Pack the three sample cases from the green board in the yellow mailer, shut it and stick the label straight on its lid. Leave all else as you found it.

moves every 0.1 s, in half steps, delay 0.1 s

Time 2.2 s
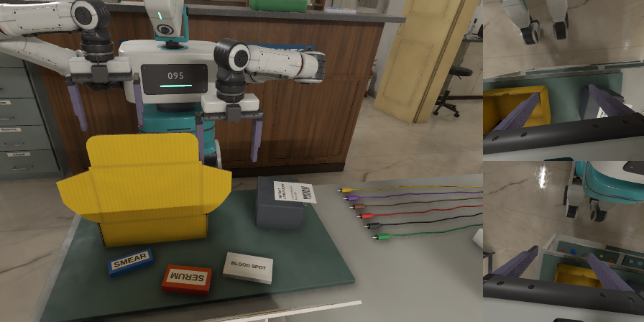C532 R422591427500600500597499525128e348535436 L499605413500600500597500525128e554553462

hold
R500496500 L500496500
R500488500e500488500 L500488500e500488500
R500476500e500474500 L500476500e500474500
R500464500e500464500 L500464500e500464500
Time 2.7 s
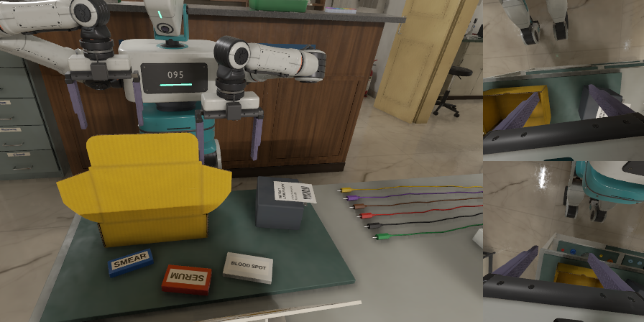C532 R422588427500600500597499525128e348534436 L499603413500600500597500525128e554552462

R500454500e500460500 L500454500e500458500
R500448500e502456501 L500448500e498454499
R500456500e502458501 L500454500e498458499
R500462500e500460500 L500460500e500462500
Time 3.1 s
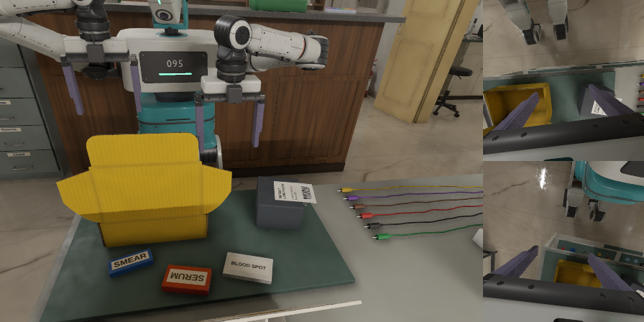C532 R422578427500600500597500525128e349525436 L499592413500600500597500525128e553543462

R500460500e500460500 L500462500e500460500
R500458500e500460500 L500460500e500458500
R500462500e500460500 L500462500e500460500
R500462500e500460500 L500462500e500460500
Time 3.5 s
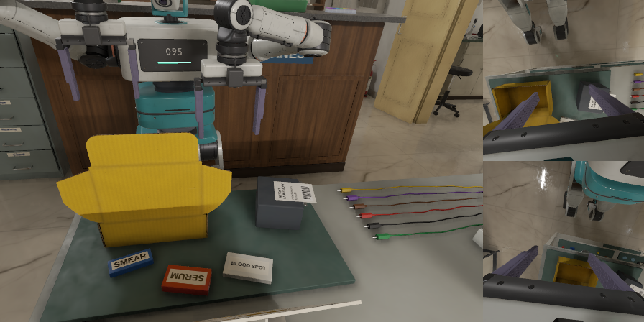C532 R422569427500600500597500525128e349516436 L499584413500600500597500525128e553534462

R500462500e500460500 L500462500e500462500
R500460500e500460500 L500460500e500460500
R500458500e500460500 L500458500e500460500
R500462500e500462500 L500462500e500460500
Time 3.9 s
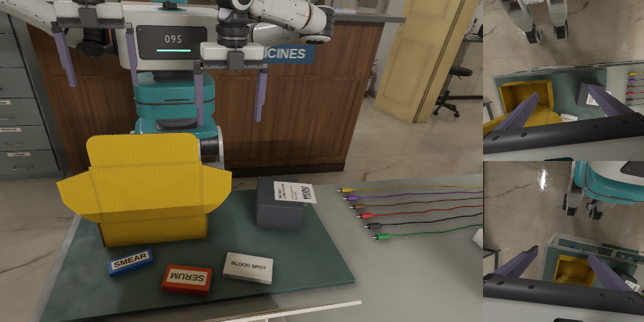C532 R422559427500600500597500525128e349505436 L499574413500600500597500525128e553523462

R500464500e500462500 L500464500e500462500
R500462500e500462500 L500462500e500462500
R500462500e500462500 L500462500e500462500
R500470500e498464499 L500468500e501466498
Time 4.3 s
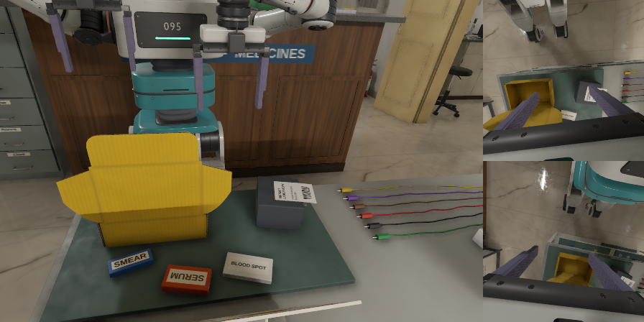C532 R422552427500600500597499525128e349499436 L499566413500600500597500525128e553517462

R500480500e498472499 L500480500e503474500
Re498486499
hold
hold
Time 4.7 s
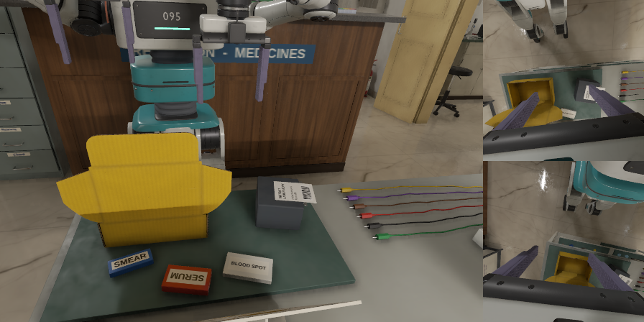C532 R422549427500600500597499525128e348493436 L499563413500600500597500525128e554511462

hold
L500496500
L500482500
L500468500
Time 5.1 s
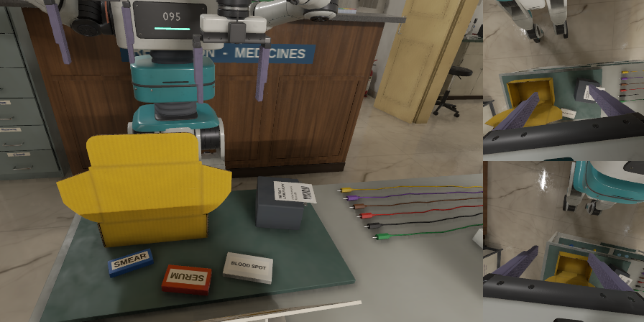C532 R422549427500600500597499525128e348493436 L499562413500600500597500525128e554511462

L500464500e492472504
L500470500e493464510
L500484500
hold
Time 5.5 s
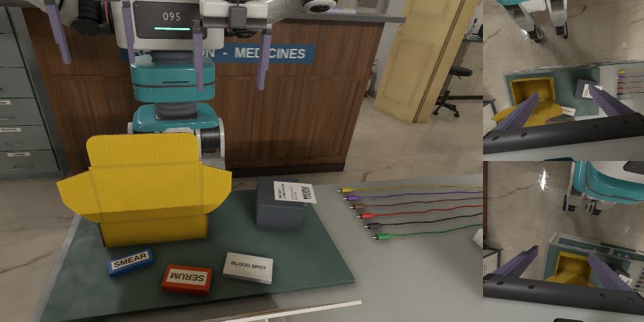C532 R422549427500600500597500525128e348493436 L499556413500600500597500525128e552506463

L500500500
hold
B501500499
B509500494
B524500485
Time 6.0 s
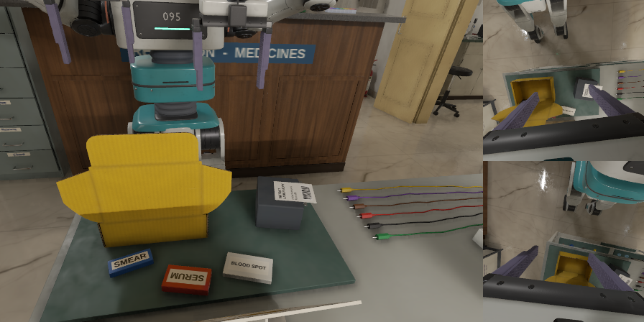C532 R422548426500600500597500524128e348493435 L498555412500600500597500524128e552505461

B539499475
L500504490 B548498469
B551498467
B547499470
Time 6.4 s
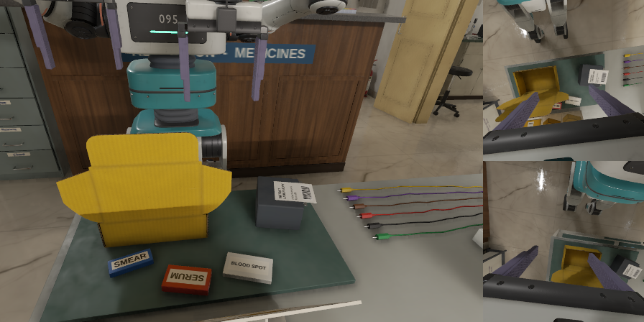C532 R419549411500600500599500517128e346493428 L494556391500600500598500517128e551505442

B536500476
B520500486
L501496506
hold
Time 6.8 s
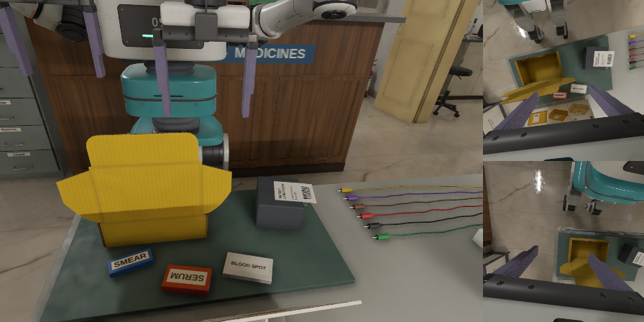C532 R415549399501600501599499511128e344493420 L489556375500600500599500511128e549505418

hold
hold
hold
hold
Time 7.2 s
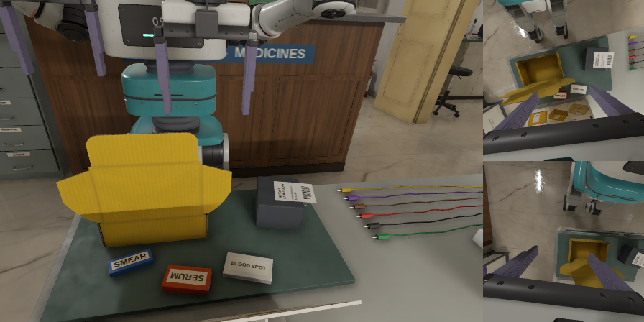C532 R415549400500600500599499511128e344493420 L489555376500600500599500511128e549505419

hold
L518496481500490500460
L537494458498478499460
L556492439498470499460
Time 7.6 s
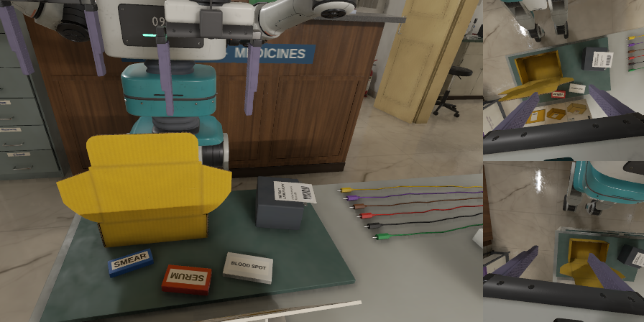C532 R415548400501600500599499511128e344493420 L492555373500600500599500517128e549505419

L566494432498462499500
L568512428497454498463
L564534431496450495500
L548562446496448495500
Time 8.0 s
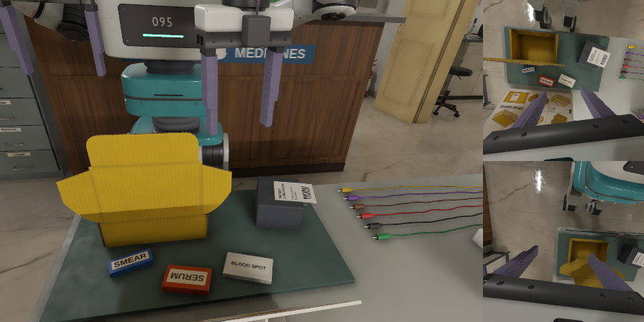C532 R415548400500600500599500511128e344493420 L506556358501600499589499546086e549506418

L533586464495448497500
L516600482495452497500
L506604495497458498500
L501606498497460498500e510536497
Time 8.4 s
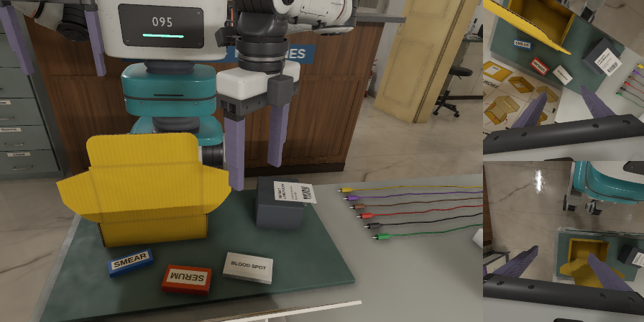C532 R415548400500600500599500511128e344493420 L512575352504600498566498575086e550514416

L500606500497460498500
L500604500497462498500
L500604500497462498500
L500602500498462499500
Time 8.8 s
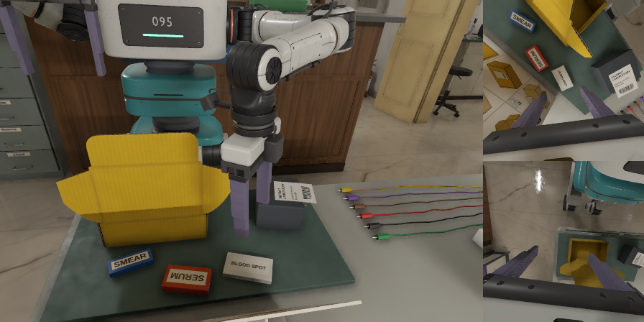C532 R415548400500600500599500511128e344493420 L512598352507600498540499592086e550523414

L500594500498464499500
L500574500497472498500
L500550500497482500500
L500526500497490500500
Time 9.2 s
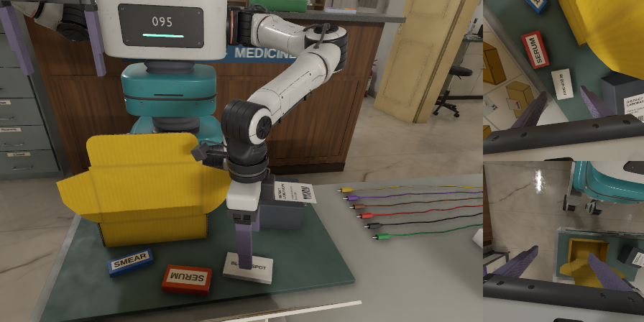C532 R415549400500600500599500511128e344493420 L512617352509600499517500599086e548532413

L500510500
L500502500500500500500
hold
hold
L500516500
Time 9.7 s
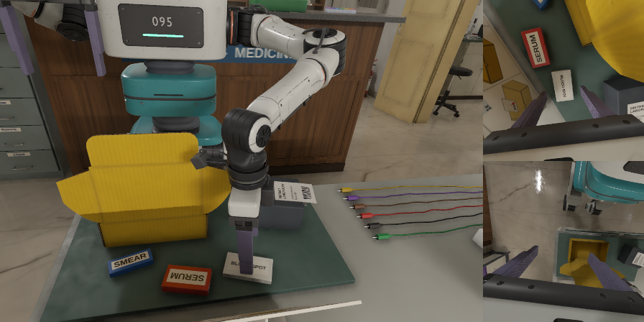C532 R415548400500600500599499511128e344493420 L513619352509600499514500599086e548534413

L500534497500502500500
L500542497
L501540498
L502536501
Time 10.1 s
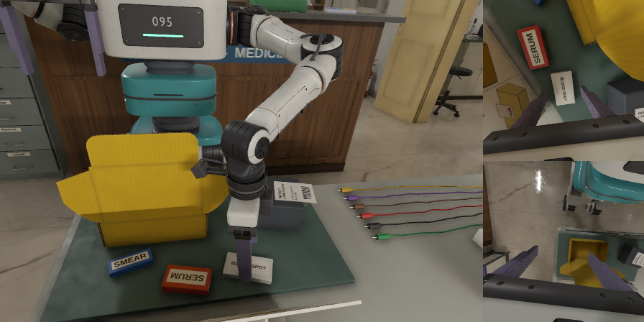C532 R415548400500600500599500511128e344493420 L513625351509600499515500599086e547537412

L500530500
L498518499
L500506500
hold
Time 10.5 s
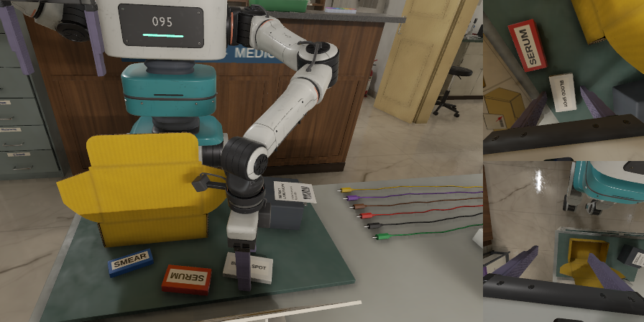C532 R415548400500600500599500511128e344493420 L513632351509600499515500599086e545541412

hold
L501500498500500500460
L501500498500500500460
L500500500500500500460
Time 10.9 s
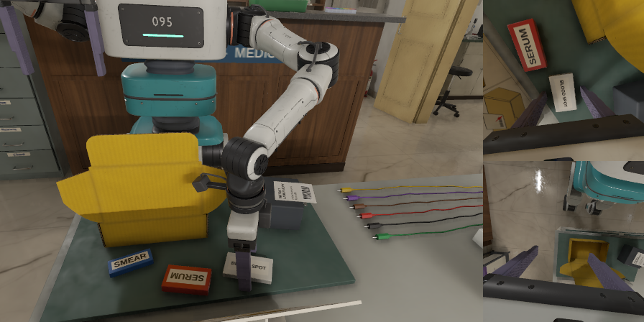C532 R415548400500600500599500511128e344493420 L513632351509600499515500599086e546541412

hold
hold
L500500500500500500460
L500500500500500500490
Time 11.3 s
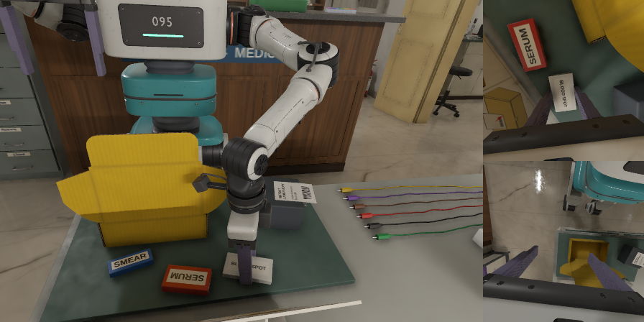C532 R415548400500600500599499511128e344493420 L513632351509600499515500599055e546541412

L500500500500500500490
L500494500500500500490
L500472500
L504444505500502500500
L519424518500510500500
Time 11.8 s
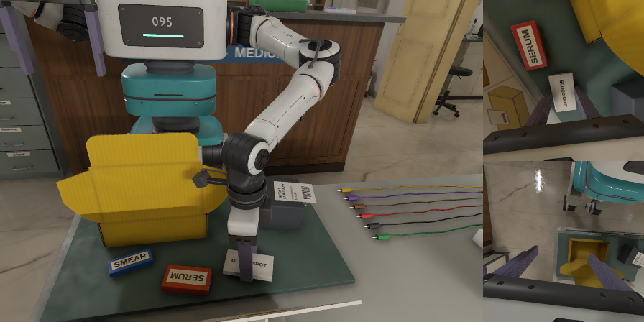C532 R415549400500600500599499511128e344493420 L513628351509600498515500599055e546539412

L538418537500518500500
L549430555502528501500
L551446573503534500500e576460562
L531464591503536500500
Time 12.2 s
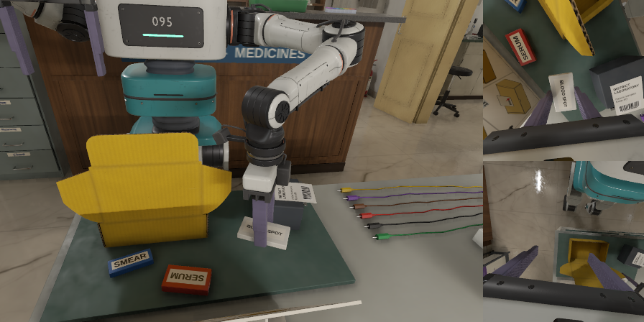C532 R415549400501600500599499511128e344493420 L521612361508600496531501595055e559530419

L507480603503536500500
L488492607503536500500
L468500603503538500500
L439502582503540500500
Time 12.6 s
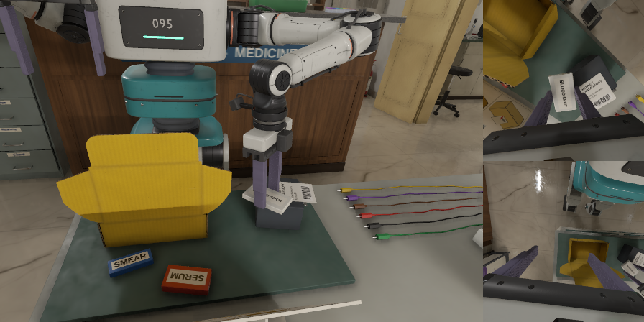C532 R415548400501600500599499511128e344494420 L520607385507600493559501581055e574526435

L413504556503542500500e474494467
L397504524503540500500e448494438
L391504498503536500500e429494427
L389506487502534501500
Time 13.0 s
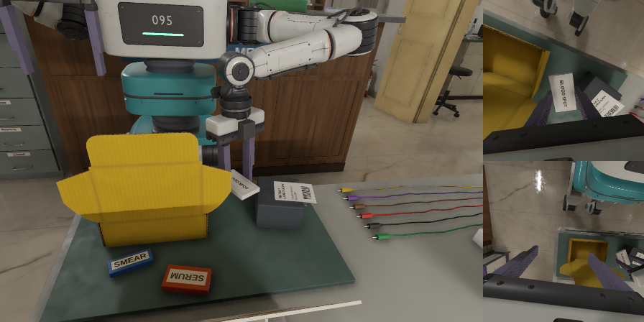C532 R415548400500600500599500511128e343492420 L502608392506600493578500562055e568525428

L390502483500534503500
L390500483499534502500
L391502484499534502500
L394502483499532502500
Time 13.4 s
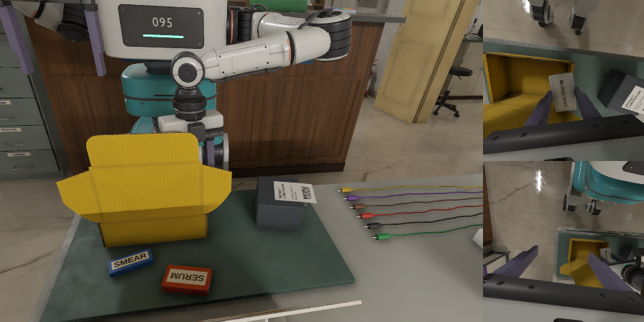C532 R415548400500600500599500511128e344493420 L478608388504600492592499540055e549525413

L401502483499530502500
L420502487499524502500
L445502490499516502500
L472500495499508502500
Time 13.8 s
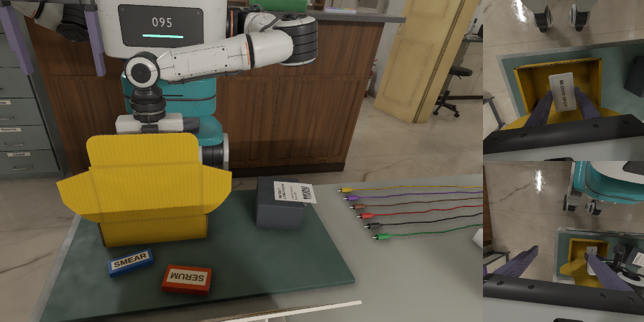C532 R415548400500600500599500511128e344493420 L458609385502600492598499521055e530527406

L490500497
hold
L500500500
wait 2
L501522496
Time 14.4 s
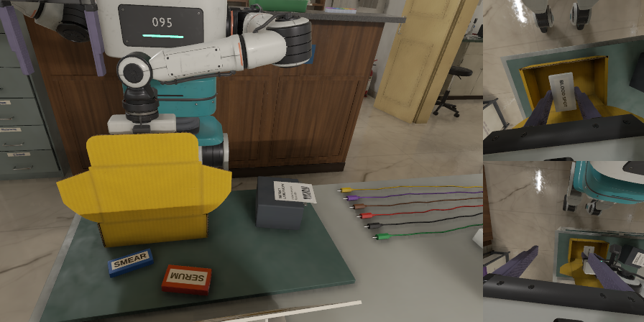C532 R415548400500600500599500511128e344493420 L456609385502600491598500519055e527528405

L501546491
L501558491
L501556491
L501548491
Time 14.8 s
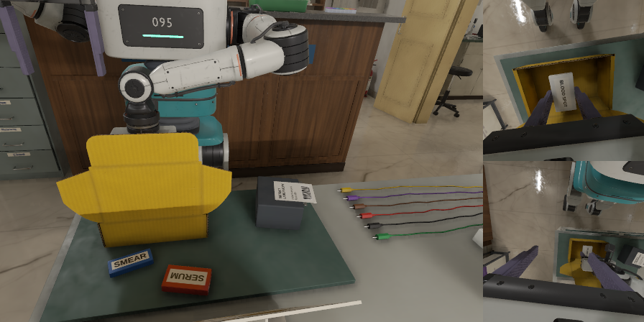C532 R415549400500600500599499511128e344493420 L456617383502600492598500519055e526532405

L501540491
L502532494
L501526498
L500524500
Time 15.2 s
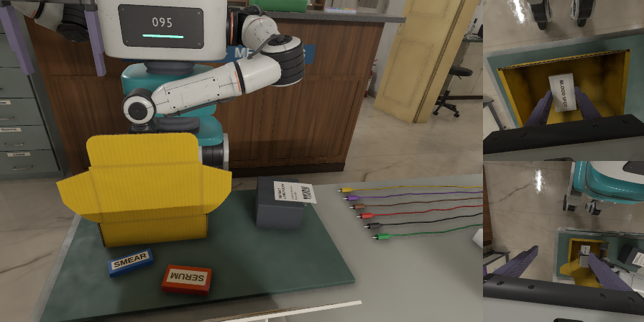C532 R415548400500600500599500511128e344493420 L457627381502600491598500519055e525538405

L500522500
L500512500
L500504500
hold
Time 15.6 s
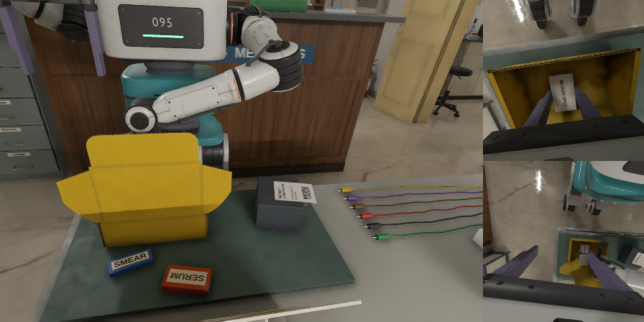C532 R415548400500600500599500511128e344493420 L457631382502600491598500519055e525540405

hold
L500500500500500500525
hold
hold
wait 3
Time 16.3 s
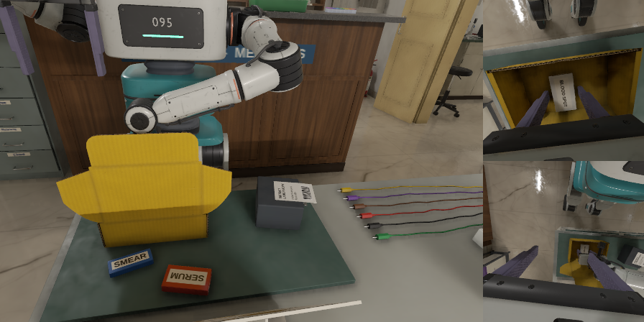C532 R415548400500600500599499511128e344493420 L457631382502600491598500519080e525540405

L500484500
L500458500
L500430500e508454499
L504408501
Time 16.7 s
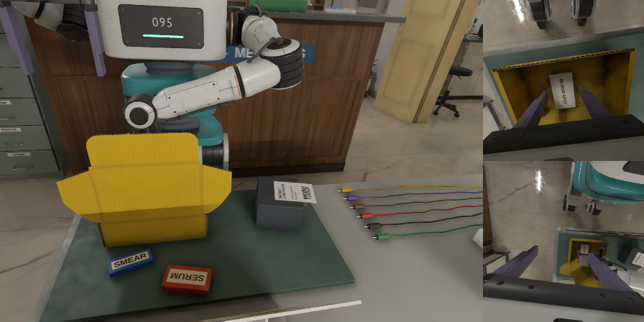C532 R415548400500600500599499511128e344493420 L457627381502600491598500519080e525538405

L525412506502490501500
L562438513502474501500
L590466518502464501500
L601486523503458502500
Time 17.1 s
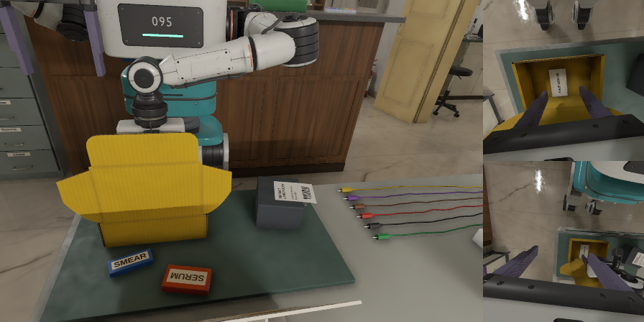C532 R415549400501600500599499511128e343493420 L463609383502600491596501528080e534527407

L607498525504456501500
L607502525504456501500
L607502525503456502500
L607500525503456502500e586496569
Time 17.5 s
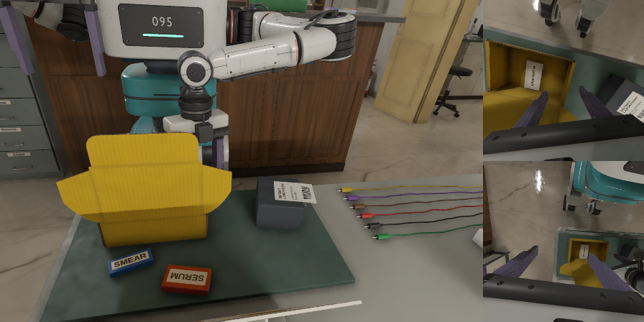C532 R415549400501600500599499511128e343493420 L489608389502600494580502560080e560526420

L608500518504456501500e573494570
L606500507504452501500
L596500483503448502500
L580500449503446502500
